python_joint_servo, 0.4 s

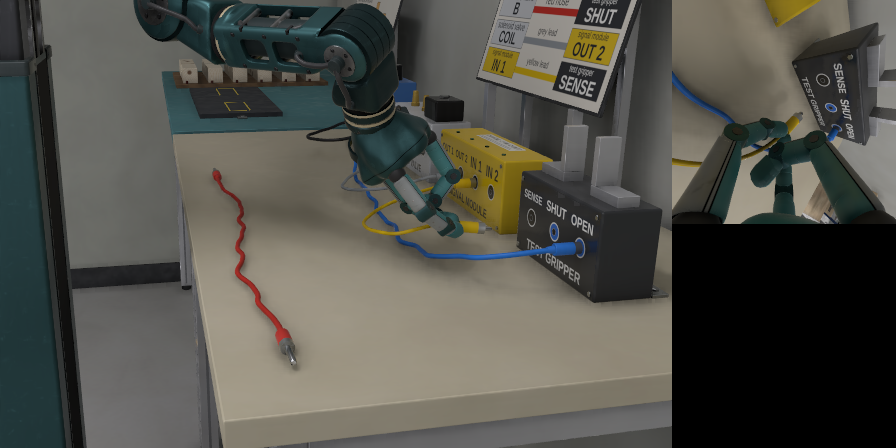R joints 49 1 89 29 -96 3, 404 -209 874, 64 -18 -75, 32 -82 47, 11, tips 0 -4 146, -19 -11 99, -14 8 152. Torso joints 821. Base. Camera 65 -1067 1145, 21 93 -29, 98 -22 1
arm.servo_j([0.851, 0.009, 1.558, 0.498, -1.671, 0.055])
arm.gripper.move(0.011)
arm.move_thumb(0.000, -0.004, 0.146)
arm.move_index(-0.019, -0.011, 0.099)
arm.move_middle(-0.014, 0.008, 0.152)
torso.move(0.821)
base.move(0.000, 0.000, 0.000)

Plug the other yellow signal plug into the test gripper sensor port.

arm.servo_j([0.878, 0.057, 1.509, 0.470, -1.776, -0.136])
arm.gripper.move(0.000)
arm.move_thumb(0.000, 0.002, 0.142)
arm.move_index(-0.018, -0.011, 0.099)
arm.move_middle(-0.003, 0.003, 0.147)
